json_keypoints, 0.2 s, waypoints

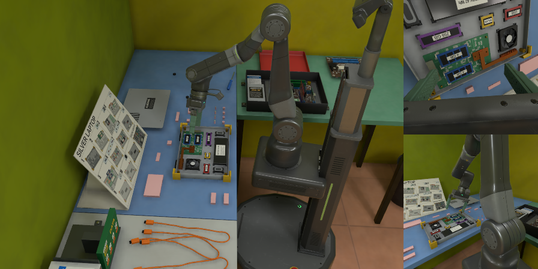R 428 58 92, 2 42 -91, -3 91 42, 110. Base. Camera 96 1314 1151, 18 -74 -65, -97 -24 0
{"arm": {"points": [425.4, 7.7, 200.7, 430.1, -1.3, 64.6, 426.3, 116.8, 118.8]}, "base": [0.0, 0.0, 0.000]}

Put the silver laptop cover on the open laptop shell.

{"arm": {"points": [457.4, -44.1, 196.4, 463.1, -38.2, 60.2, 462.7, 73.3, 126.9]}, "base": [-0.2, 0.1, 0.000]}
